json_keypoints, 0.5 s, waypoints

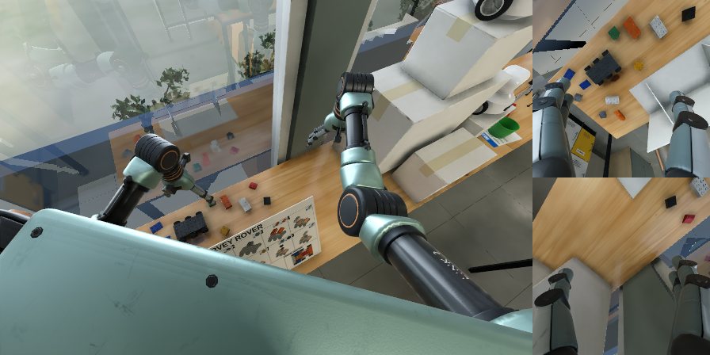R 614 -90 334, 0 0 -100, 0 100 0, 126, tips 0 -75 146, 12 74 147, -12 74 147. L 336 322 296, 0 0 -100, 0 -100 0, 126, tips 0 75 145, 12 -74 147, -12 -74 147. Base. Camera 117 17 928, 47 11 -87, 24 -97 0
{"right": {"points": [613.7, -89.9, 454.4, 613.5, -163.0, 334.4, 613.5, -16.9, 334.3], "thumb": [0.0, -74.9, 145.6], "index": [11.5, 73.6, 146.7], "middle": [-11.5, 73.6, 146.7]}, "left": {"points": [336.3, 321.7, 415.8, 336.1, 248.5, 296.0, 336.1, 394.6, 295.7], "thumb": [0.0, 75.1, 145.5], "index": [11.5, -74.1, 146.5], "middle": [-11.5, -74.1, 146.5]}, "base": [0.0, 0.0, 0.000]}

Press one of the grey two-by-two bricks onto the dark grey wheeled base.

{"right": {"points": [614.5, -90.0, 453.7, 614.3, -163.0, 333.8, 614.4, -16.9, 333.7]}, "left": {"points": [265.9, 341.6, 359.1, 267.7, 282.4, 239.1, 263.0, 400.7, 239.0], "thumb": [0.0, 58.4, 145.9], "index": [11.5, -54.0, 147.0], "middle": [-11.5, -54.0, 147.0]}}
